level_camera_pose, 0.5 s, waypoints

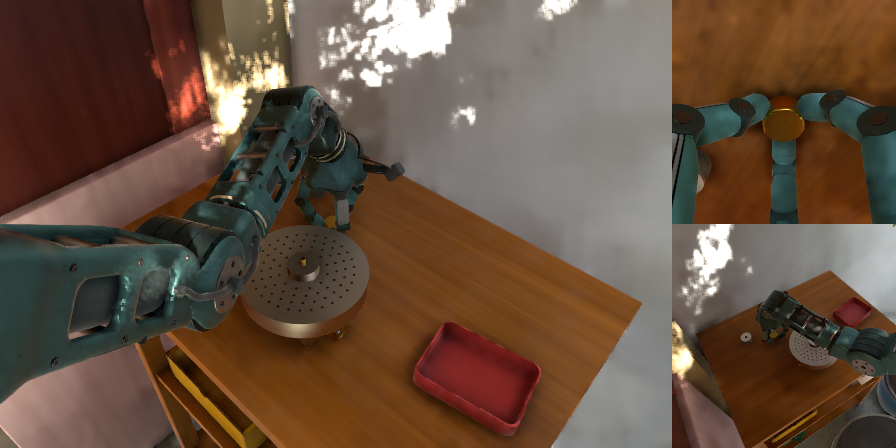R -2 569 613, 0 100 0, -69 0 -73, 23, tips 0 -20 151, 17 10 152, -17 10 152. Camera 583, 0 68 73, 100 0 0
R499642403500600500431500427023t500500500i500500500m500500500

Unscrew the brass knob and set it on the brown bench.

R499642403500600500428500430026t500499500i501501500m499501500
